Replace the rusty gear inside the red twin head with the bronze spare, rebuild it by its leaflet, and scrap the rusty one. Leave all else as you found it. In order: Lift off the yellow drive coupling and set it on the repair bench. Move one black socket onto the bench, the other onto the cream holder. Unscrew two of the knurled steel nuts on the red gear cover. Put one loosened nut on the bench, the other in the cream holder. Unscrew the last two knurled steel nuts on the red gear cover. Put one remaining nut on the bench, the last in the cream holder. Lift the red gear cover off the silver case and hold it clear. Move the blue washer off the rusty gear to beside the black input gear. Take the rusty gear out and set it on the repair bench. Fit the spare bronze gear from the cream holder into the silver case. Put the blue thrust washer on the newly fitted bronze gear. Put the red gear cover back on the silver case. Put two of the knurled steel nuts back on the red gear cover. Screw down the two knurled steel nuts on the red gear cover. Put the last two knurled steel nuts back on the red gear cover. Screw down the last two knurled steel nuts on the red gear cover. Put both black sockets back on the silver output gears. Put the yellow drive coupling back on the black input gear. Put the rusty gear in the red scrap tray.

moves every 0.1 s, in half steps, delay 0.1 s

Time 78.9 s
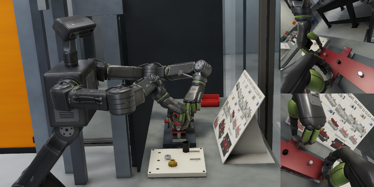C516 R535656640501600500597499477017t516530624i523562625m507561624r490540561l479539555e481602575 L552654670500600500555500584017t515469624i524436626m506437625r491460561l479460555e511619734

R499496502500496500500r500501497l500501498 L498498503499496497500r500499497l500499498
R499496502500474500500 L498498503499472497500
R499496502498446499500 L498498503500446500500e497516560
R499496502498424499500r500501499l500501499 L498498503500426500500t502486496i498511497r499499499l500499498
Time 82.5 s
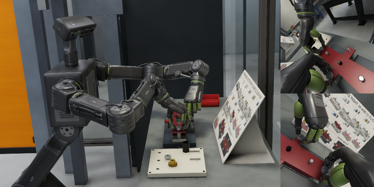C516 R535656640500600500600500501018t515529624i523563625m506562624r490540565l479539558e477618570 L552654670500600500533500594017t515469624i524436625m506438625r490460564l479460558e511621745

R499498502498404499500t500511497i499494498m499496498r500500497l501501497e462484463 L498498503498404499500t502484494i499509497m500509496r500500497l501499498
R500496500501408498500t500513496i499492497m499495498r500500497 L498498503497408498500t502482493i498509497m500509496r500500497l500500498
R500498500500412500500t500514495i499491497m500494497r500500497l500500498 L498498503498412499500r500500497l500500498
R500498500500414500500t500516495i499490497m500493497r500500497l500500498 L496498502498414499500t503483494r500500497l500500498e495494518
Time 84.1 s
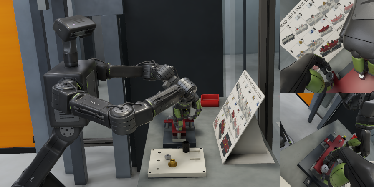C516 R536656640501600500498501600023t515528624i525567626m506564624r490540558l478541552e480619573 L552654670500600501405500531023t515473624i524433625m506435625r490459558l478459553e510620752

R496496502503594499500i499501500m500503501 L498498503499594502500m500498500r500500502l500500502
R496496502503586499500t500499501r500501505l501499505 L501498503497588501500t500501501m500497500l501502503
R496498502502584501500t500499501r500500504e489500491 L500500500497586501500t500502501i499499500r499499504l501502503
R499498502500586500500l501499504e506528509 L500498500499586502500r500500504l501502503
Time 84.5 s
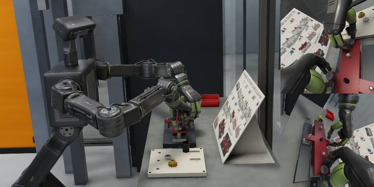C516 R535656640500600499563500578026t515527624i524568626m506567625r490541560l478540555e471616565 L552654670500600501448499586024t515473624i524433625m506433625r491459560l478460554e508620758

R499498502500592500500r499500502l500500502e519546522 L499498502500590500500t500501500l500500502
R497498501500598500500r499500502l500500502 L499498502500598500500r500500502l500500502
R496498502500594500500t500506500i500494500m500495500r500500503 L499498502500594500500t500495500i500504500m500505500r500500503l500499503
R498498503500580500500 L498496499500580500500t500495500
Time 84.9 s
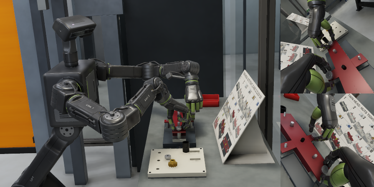C516 R535656640500600500598500520027t515526625i524568626m506567625r490541564l479539559e475622569 L552654670500600501515499599027t515474624i523432625m506432625r490459564l479461557e510621748

R499498502500554500500t500506500i500494500m500495500r500500501 L497496501500554500500i500504500m500505500
R499498502498526499500t501504499i500498499m500499499 L498498503500526500500t500496500i500499500m501500500
R499498502497494501500t502512496i499495498m500496498r500500498l500500498 L498498503500492500500t500496499i500501500m500502499
R499498502499462502500t503520494i498492497m500493497r500500497 L498498503501460498500t501489496i499506498m500506497r500500497l500500498
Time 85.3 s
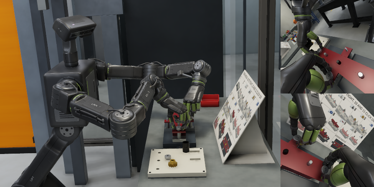C516 R535656640501600500598499478019t514529625i524563626m506562625r490540566l479539560e481623576 L552654670500600500554500584019t515470624i524435625m506436626r490459566l479461560e512618735

R499498502499434502500t504522493i498491497m500492497r500500497l501500497 L498498503499432497500t501483494i499510497m499510496l501500497e493516577
R499498502498412499500i498490497r500500497 L498498503498412499500t502483494m500510496
R499498502498402499500t502521493r500500497l501501498 L498498503498404499500t502483494m500510496r500500497l501499497
R499498502500406500500r500500497l500500498e474486474 L498498503498406499500e487492561
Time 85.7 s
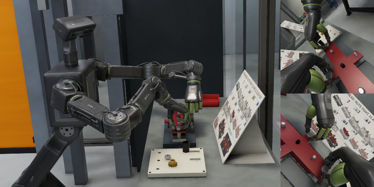C516 R535656640500600499597500524016t516531624i524563625m506561624r490540563l479539557e475623569 L552654670500600500511500599016t515468624i524436625m506437625r490459563l479461557e510621749

R500498500500410500500r500500497l500500498 L496498502498408499500r500500497l500500498
R499498502500410500500 L496498502498410499500r499500497l500500498
R499498502500410500500t500520493i499489496r500501497l500501498 L497496501498410499500
R499498502500406500500 L499496502500406500500r500499497l500499498
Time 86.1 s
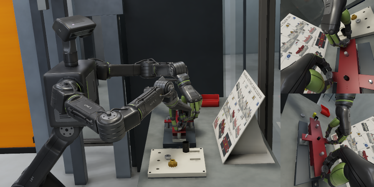C516 R535656640500600499559501581016t516531624i524563626m506561624r490540560l479540554e472622566 L552654670501600500444500583016t515468623i524436625m507437625r490459560l479460554e508618759

R499498502500402500500 L499496502500402500500
R499498502500408500500i498489497r500501498l500501498 L499496502498406499500
R498498503498422499500 L499496502498420499500i498509498r499499499l500499498
R498498503498446499500 L499496502501446498500
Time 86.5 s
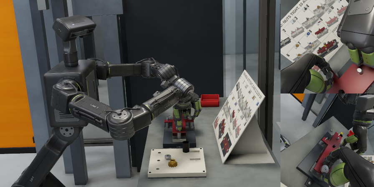C516 R536656640500600500492500600016t515531624i525563625m506561625r490541557l478541552e481623576 L551654670500600500404500526016t516468624i524436625m507438625r490459557l479459552e510617752

R499498502500474500500r499502499 L501496503501476498500
L501496503t502482494m499508497r500499499
R496498502498500499500
hold
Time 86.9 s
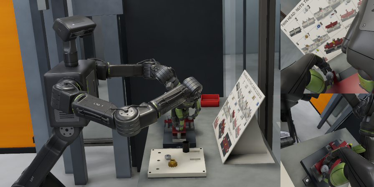C516 R536656640500600501468499595016t515532624i525563626m506562625r490543556l478542551e485623581 L551654670501600500400501502016t516469624i524437625m506438625r490458556l478458551e511616746

hold
R499498502t500510497i499494498m500496498 L501496503500498500500t501490498i499504499m500504499
R499498502500502500500t501500500i500500501m500499500 L501496503499502502500t500499500i501500500m501500500
R497498501500526500500t500498500i500502500m500502500 L501496503499526502500t500502500i500498500m500498500
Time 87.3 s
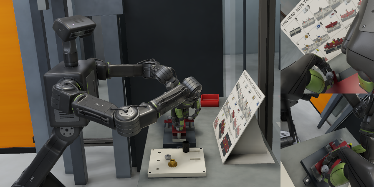C516 R536656640500600500468500595016t515531624i525563626m506562625r490543556l478542551e485623581 L551654670501600500400501502017t516469624i524437625m506438625r490457556l478458551e511616746

R497498501498554499500t500496500i500504500m500504500e470500461 L499498502500554500500t500503500i500496500m500496500
R497498501498580499500i500504499m500504500 L496500502500582500500
R497498501501598498500t500497500 L496500502501600503500i500498500m500498500
R497496501503598499500i499501500r500499502l500500502 L499498502499600502500m500498500r500501502l500501502e489496543
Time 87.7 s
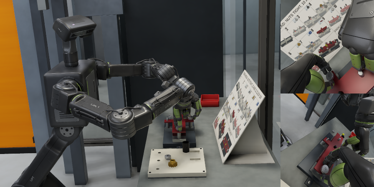C516 R536656640500600499505501600024t515527624i525567626m506566625r490543556l478542551e479623573 L552654670500600500407500538024t516473624i524433625m506435625r490457556l478458551e509617754

R497496501503592499500m500501500r500498506l500499504e467484466 L499498502497594501500m500498500r500501504l500501503
R498498503503590499500r500498504l501498506 L499498502497590501500t499501500r500503505l501503504
R498498503501588498500m500501500r500498506l501499504e498522503 L500498500497590501500r500501506l501501505
R497498501500590500500r500499505l500500502e513540520 L500498500499590502500
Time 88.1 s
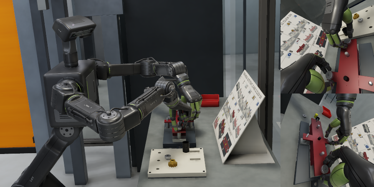C516 R535656640500600500569500572027t515526624i524568626m506567625r490541560l478540555e471621565 L552654670500600501456499590025t516473624i524433625m506433625r490459560l478460554e508618759

R497498501502596501500l500500502 L500498500500594500500r500499503l500500503
R499498502502596501500t500505500i500494500m500496500r500500503l501499503 L500496500500596500500t500495500i500505500m500505500r500500503l500500503
R498498503500584500500l501499502 L498498499500584500500
R498496503498566499500t500505500i500493500m500495500 L497496501498566499500i500502500m500505500
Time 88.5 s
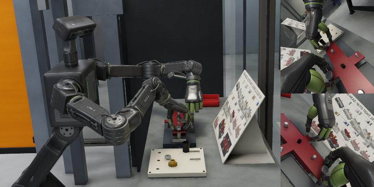C516 R535656640500600500599500510025t515527624i524567626m506567625r490540565l478540559e476626571 L552654670500600501524499597024t515473624i524433625m506433625r490459565l478461558e511619746

R498496503498540499500t501499500m500495500 L498498503500540500500t500501500i500501500m500502500
R498498503499512502500t502505499i500497499m500499500 L498498503500510500500t500493498i499504499m500503499r500500499l501500499
R497498501499478502500t502513496i499494497m500497498r500500498l500500498 L498498503501476498500t501486496i499509498m500506497r500500497l501500497
R497498501497446501500t503520494i498492497m500494497r500500497 L498498503501446498500i499508498
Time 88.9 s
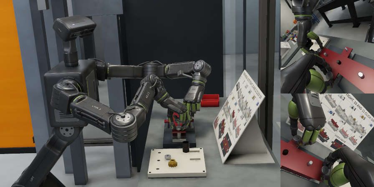C516 R535656640501600500598499479019t514527625i524562626m506562625r490540566l479539559e481627577 L552654669500600500553500585019t515470624i524435626m506437626r490459566l479461559e512617736

R499498502497424501500t502521493i498490497m500493497r500500497l501500497 L498498503500424500500m500507497r500500497l501500497
R500496500499408502500r500500497 L498498503498408499500t502484495i498509497m500508496r500500497l500500498e487506582
R500496500500406500500i498489496r500500497l501501498e467490466 L498498503498406499500t503482494m499509496l500500498
R500498500501410498500t501519494r500500497l500500498e479484477 L496498502498410499500r500500497l500500498
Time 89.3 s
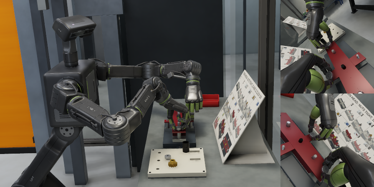C516 R535656640500600499595501531016t515530624i524562626m506561624r490540563l479539556e474626569 L552654670500600501503499600016t514469624i524437625m506437625r490460562l479460556e510620751

R500498500501412498500r500500497l500500498 L496498502498412499500t503483494l500499498
R500496500500412500500 L497496501499412497500i498510497r500499497l500499498e495510511
R502498501500410500500t500519494r500501497l500501498 L497496501499410497500
R502498501500404500500 L497496501498404499500r500499498l500499498
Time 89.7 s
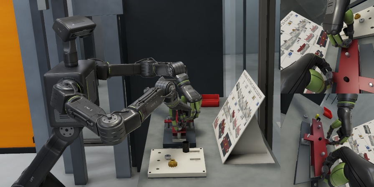C516 R535656640500600499555501584016t515531624i524562625m506561624r490540560l479540554e473624567 L551654670500600501440500580016t515468624i524436625m505438625r490459559l479460553e508619759

R500498500500398500500 L499496502498398499500
R499498502500408500500i498488496r500501498l500501498 L500496500498408499500
R501498503500426500500t500515496i498490497m500494498r500501499l500501499 L500496500501428498500t502487496i499509497m500507497r500499499
R499498502499456502500t500506499i499496499m500498499 L499496502500458500500t501494498i500503499m500502499
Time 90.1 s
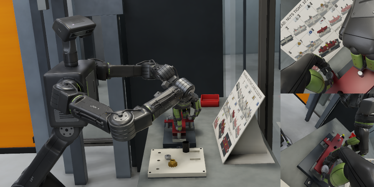C516 R535656640501600500487500599016t515531624i524562625m506562625r490541557l478541552e482625577 L551654670500600499402500520016t515469624i524437625m505438625r490459557l478459551e510619750

R499498502t500499500i500501500m500501500r500499501l500499501 Lt500500499i500498500m500498500r500500501
R499498502500520500500t500497500i500503500m500503500 L499496502502520501500t500502500i500496500m500496500r500501501
R499498502500550500500t500496500i500504500m500504500 L499496502502552501500t500502500i500496500m500496500
R497498501500578500500e457500448 L499498502500578500500i500497500e488500554
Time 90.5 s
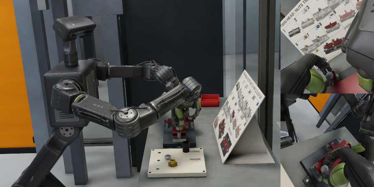C516 R536656641500600500475500597020t516529624i524565626m507563625r490540557l478541552e484625580 L551654670500600500400500509020t515471624i524435625m505436625r490459557l478459551e511619747

R497496501500596500500 L498500503500598500500
R496496499501598498500t500499500m500501500r500500503l501499502 L496498502500600500500e489500543
R496498502503594499500r500499504l501499505 L499498502499594502500m500499500r500500502l500501502
R496498502503590499500e481506485 L500498500499592502500t500501500m501499500r500500504l500501503
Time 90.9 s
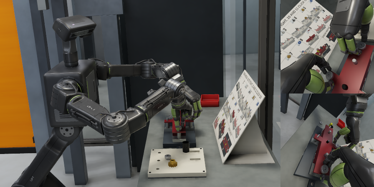C516 R536656640501600499540501592026t516526624i524568626m507567625r490540558l478540553e474624569 L551654670500600501427499568024t515472624i524432625m505434625r490459557l478459551e508619758

R497498501502590501500t499500500m500501501r500501504l500500503e495532504 L499500502497590501500r500501503
R497498501502590501500r500501504l500500502 L499498502497590501500t500502501l501501505
R498498503500594500500m500501500l500500502 L499498502500594500500r500500502
R498498503500596500500t500505500i500494500m500495500r500500502l500500502 L500498500500596500500t500497500i500505500m500504500r500500505l501501505
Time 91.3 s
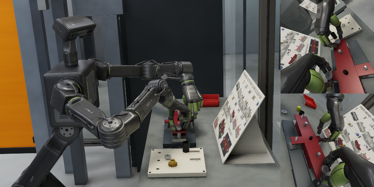C516 R535656640500600500589500547027t515526624i524568626m507568626r490540564l478539558e472628568 L552654670500600500486500599026t515473624i524432625m506433625r491460561l478460555e509621755

R497498501500586500500i500493500 L498498499500586500500t500495500
R497498501500570500500t500505500i500493500m500495500 L498496499500570500500t500495500i500505500m500504501l500500501
R498496503497542501500t501503499i499497499m500499499 L498498503500542500500t500496500i499500500m500499500
Rt502511497i499495498m499496498r500500499l501500499 L498498503t500495498i499503499m500502499
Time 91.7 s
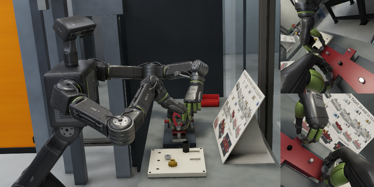C516 R535656640501600501598499481019t514528625i524562626m507563626r490540566l478539559e481629578 L552654669500600500551500586019t515471625i524436626m506436625r491460566l479461560e512618736

R499498502497480501500t503518495i498492497m499493497r500500497l501500497 L498498503501478498500t501488496i499507498m500505497r499500497l500500498
R500498500500450500500t503514496i499493498m500495498 L496498502501448498500t501482493i498512496m500510496e497508560
R498498499500424500500t502516495i499492497m500495498r500500497l501500497 L498498503500424500500r500500497l501500497
R500498500499406502500t501519494i498490497m500494498r500500497l501500498 L498498503498406499500t503483495r500500497
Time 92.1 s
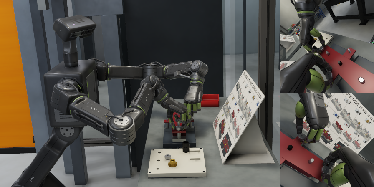C516 R535656640501600500600499496017t515529624i524562626m506561624r490540563l479539557e479629574 L552654670500600500537500593017t514468624i524437625m506436624r490460564l479461558e511619742

R500498500500402500500t501520493i498489496m500493497l500500498 L498498503498402499500m499509497l501499498
R500496500501406498500r500500497l500500498e480490480 L498496503498406499500i499510497r500500497l500500498
R500496500500408500500l500500498 L496498502498408499500l500500498e493494529
R500498500500406500500t501519494r499501497l500501498 L497498501499408497500r500499497l500500498e497514505
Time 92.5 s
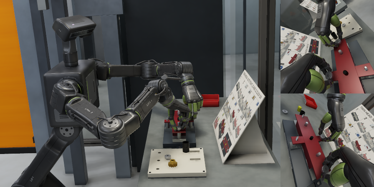C516 R535656640500600499579500562016t515531624i524562626m506561625r491540560l479539554e472627567 L552654670500600500468500595016t515468624i524437625m506437625r490460561l479460555e508619757

R502498501501404498500 L499496502498406499500
R499498502500400500500 L499496502498400499500t502483494r500499498l500499498
R499498502500398500500r500501499l500501499 L499496502501398498500
R499498502500410500500 L499496502501412498500
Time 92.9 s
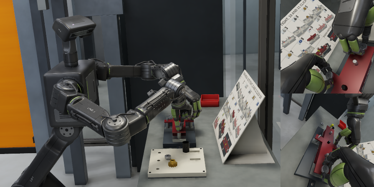C516 R535656640500600499519501598016t515531624i524562625m506562624r490541558l479540552e477627572 L551654670500600500414500550016t515468624i525437625m506437625r490459558l479460553e509621756

R499498502500432500500t500513496i498492498m500495498e541482546 L499496502501432498500t501488496i498507498m500505498r500499499
R499498502500462500500t500504499i499497499m500498499 L499496502500462500500t500496499i500502499m500501499r500499500
R499498502500494500500t500499500i500501500m500501500r500499501l500499501 L499496502500494500500t500501500i500498500m500498500r500500501l500500501
R499498502500526500500t500496500i500503500m500503500 L499496502500528500500t500502500i500496500m500496500r500501501
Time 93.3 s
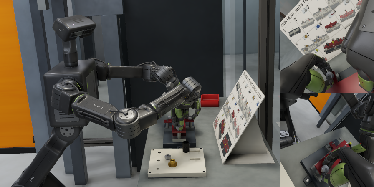C516 R536656640501600500469500595017t515531624i524563626m507562625r490541557l478541552e485625581 L551654670500600500400500502017t515469624i524437625m506437625r490458557l478459552e511620745

R497498501500556500500t500496500i500504500m500504500 L499498502500556500500t500502500i500496500m500496500
R497498501500582500500e454502446 L498500503500582500500m500498500
R497496501500598500500i500502500 L496500502500600500500
R496496502501598498500r500500502l501499502 L496498502499600502500e491492539
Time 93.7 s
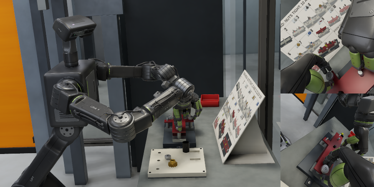C516 R536656640500600499507501600025t515527624i524567626m507566625r490540558l478540553e479626574 L552654670500600501408500539024t515472624i525433625m506433625r490459558l478459553e509621753

R496496502503592499500m500501500r500501505l501498503 L499496502499594502500t500501500m500499500r500500502l501501502
R496498502503588499500l501499505e483512489 L500496500497592501500t500502500i499500500l501502503
R497498501502590501500i499500499r500500504e499534509 L500500500497592501500r499499504l500501502
R499498502502592501500l500500503 L500500500499592502500r500500504l500500502
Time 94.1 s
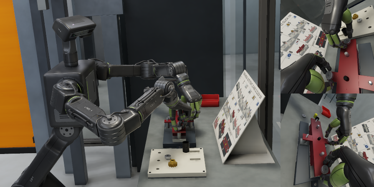C516 R535656640501600499570500571027t515526624i525568626m507567625r490541562l479539556e472626567 L551654670500600501457499590025t515473624i524432625m506433625r490459560l479460555e508620758

R499498502500598500500r500500502 L500498500500596500500r500500504l500500502
R496498502500598500500t500504500i500496500m500496500r500500502l500500502 L499496502498596499500t500496500i500504500m500504500r500501504l501500504
R496498502500584500500i500491500 L497496501500584500500
R498496503500562500500t500504500i500497500m500496500 L497496501500562500500t500496500i500504500
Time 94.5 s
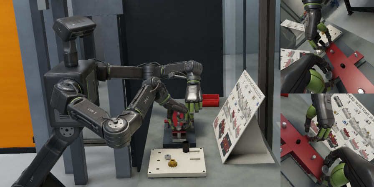C516 R535656640500600500600500507025t515527624i524567625m507567625r490541565l479539559e477630573 L552654670500600500527500596025t515473624i524433625m506433625r490459564l479461558e511621745

R499498502497534501500t500499500i500496500m500496500 L497496501500532500500t500496500i500499500m501498500
Ri500501500m500496501 Lt500496499i499502500m500501500
Rt501507498i499497499m500499499l500500499 L498498503t501489496i499505498m500505498r500500497l500500498
Rt502516496i499494498m499497498r500500497l501500497 Lt502482494i499510497m500509497
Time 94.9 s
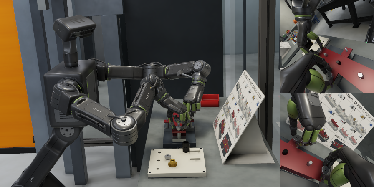C516 R535656640501600500598499478021t514527625i524562625m507562625r490541566l479539560e482630578 L552654670500600500553500585020t515470624i524435625m506435625r490460566l479461560e512618736

Rt502519495i499492498m499495497 Lr500500497l501500497
R497498501500498500500t501514496i499494498m500496498r500500497l501501497 Lm500508497r500500497
R497498501500480500500t501515496i499493498m500495498r500500497l501500497 L497498501500482500500t502483494r500500497l501499498
R499498502500454500500t501516496i499492498 L497498501500454500500r500500497l500500498
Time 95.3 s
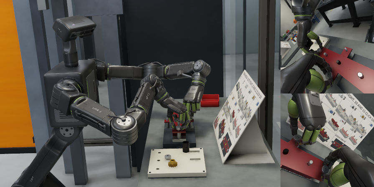C516 R535656640501600499598499479017t515530624i524562625m506561624r490540563l479539557e482630578 L552654670500600500553500585016t515468624i524437625m507436624r490460562l479461557e512619736

R499498502500428500500t501513496i499493498m500496498r500500497l500500498 L498498503499428497500m499508497r500500497l500500498e492514578
R500498500500410500500t501515496i499492498m500495498r500500497l500500498 L498498503499410497500
R500498500500404500500t502517494i498491497m500494497l500500498 L496498502498404499500r500499497l500499498
R500498500500406500500t502518494m500493497r499501498l500501498 L497498501497406501500
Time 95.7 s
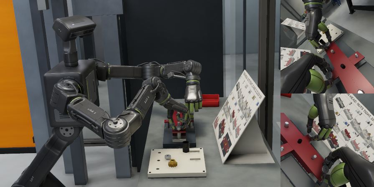C516 R535656640500600499596500528017t515530624i524562625m506562624r491540559l479539554e474630570 L552654670501600501506499600016t515468623i524437625m506437624r490460559l479460554e510621751

R500498500500410500500t502519494i498489496m499492497r499501498e494490491 L499498502497408501500
R500498500500410500500 L499498502498410499500i498509498r499499499l500499498
R500498500500410500500r500501499l500501499 L499498502500410500500
R500498500500404500500 L499498502500404500500
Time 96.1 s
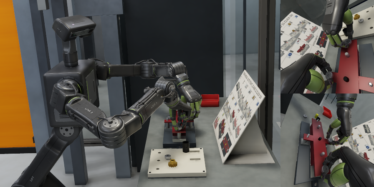C516 R535656640500600499555501583016t515531624i524562625m506561624r490541557l479540552e473628568 L551654670501600500441500580016t516468623i524436625m506437624r490459557l478459552e508619759

R499498502500398500500 L499498502500396500500t501484495r500498499
R499498502500406500500t500518494i498488496r500501499l500501499 L499496502498406499500
R499498502500424500500t500515495i498490497m500493497e545480548 L499496502499426497500t501486496i499508498m500507498
R499498502497454501500t500506498i499496499m500497499l500501500 L501498503501454498500t500494498i499503499m500503499r500501500
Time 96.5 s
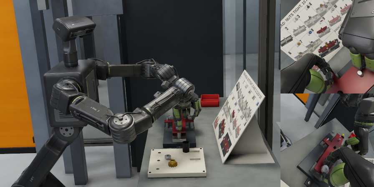C516 R535656640501600500487500599016t515531624i524563625m505561624r490542556l478541551e482628578 L551654670500600499402500521016t516468624i524437625m506437624r490457556l478459551e510618751

Rt500499500i500501500m500501500r500499501l500499501 Lt500500499i500499500m500499500
R497498501499516502500t500497500i500502500m500503500 L498498503502516501500t500502500i500496500m500496500
R497500501500548500500t500497500i500503500m500504500 L498498503501548503500
R497500501500576500500 L499498502499578502500m500498500
